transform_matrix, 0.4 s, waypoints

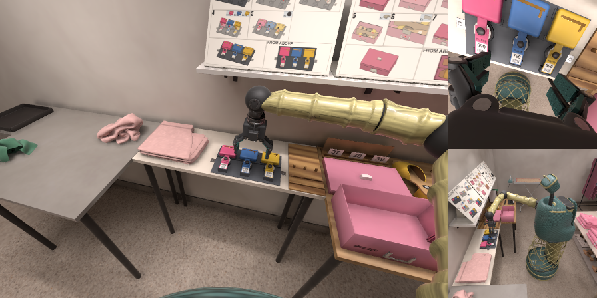R 712 -75 129, -1 0 -100, -20 -98 0, 111. Base. Camera 135 4 630, 76 5 -65, 6 -100 0
matrix: 0.980 -0.197 -0.005 0.712 -0.197 -0.980 -0.001 -0.075 -0.005 0.002 -1.000 0.129; gripper: 0.111
base: 0.000 0.000 0.000

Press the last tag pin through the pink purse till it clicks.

matrix: 0.980 -0.197 -0.010 0.708 -0.197 -0.980 -0.006 -0.082 -0.008 0.008 -1.000 0.131; gripper: 0.112
